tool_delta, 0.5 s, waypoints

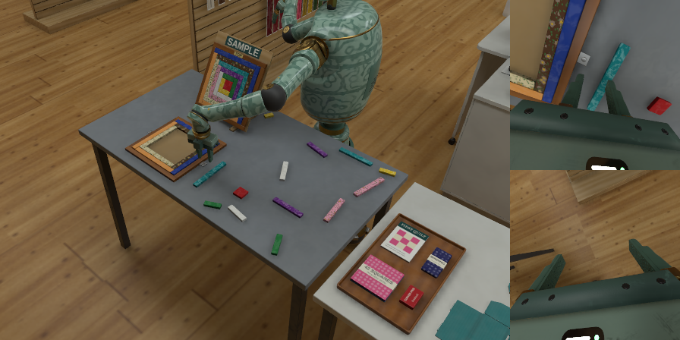R 153 1158 2533, -21 93 31, 78 -3 63, 110. L -193 1241 1452, 3 100 7, 88 1 -47, 38. Base. Camera 1313, 0 67 74, 100 0 0

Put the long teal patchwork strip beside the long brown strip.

R500500500 L506533516498491522500 B500500500
